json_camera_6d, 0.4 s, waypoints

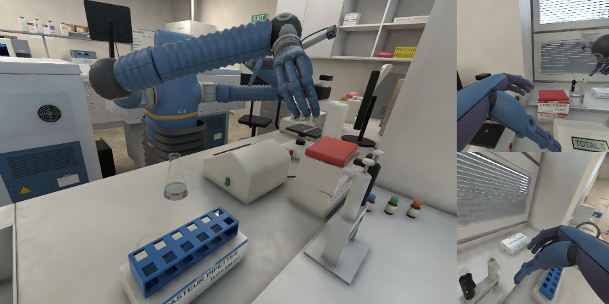R 167 -85 407, 31 95 -4, -48 11 -87, 58, tips 15 5 143, 23 78 142, 6 78 142, -10 79 137. L 157 -301 863, -7 90 -44, -92 11 37, 116, tips 15 27 139, 23 -111 142, 6 -111 142, -11 -111 137. Camera 1324, 7 -91 -40
{"right": {"position": [0.167, -0.085, 0.407], "rotation": [0.825, -0.287, -0.487, -0.475, 0.113, -0.873], "gripper": 0.058, "thumb": [0.015, 0.005, 0.143], "index": [0.023, 0.078, 0.142], "middle": [0.006, 0.078, 0.142], "ring": [-0.010, 0.079, 0.137]}, "left": {"position": [0.157, -0.301, 0.863], "rotation": [-0.378, -0.430, -0.820, -0.923, 0.107, 0.370], "gripper": 0.116, "thumb": [0.015, 0.027, 0.139], "index": [0.023, -0.111, 0.142], "middle": [0.006, -0.111, 0.142], "ring": [-0.011, -0.111, 0.137]}}

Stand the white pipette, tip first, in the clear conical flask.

{"right": {"position": [0.261, -0.027, 0.354], "rotation": [0.884, -0.186, -0.428, -0.441, -0.029, -0.897], "gripper": 0.058, "thumb": [0.015, 0.005, 0.143], "index": [0.023, 0.078, 0.142], "middle": [0.006, 0.078, 0.142], "ring": [-0.010, 0.078, 0.137]}, "left": {"position": [0.158, -0.302, 0.863], "rotation": [-0.379, -0.431, -0.819, -0.923, 0.108, 0.370], "gripper": 0.116, "thumb": [0.015, 0.027, 0.139], "index": [0.023, -0.111, 0.142], "middle": [0.006, -0.111, 0.142], "ring": [-0.011, -0.111, 0.137]}}
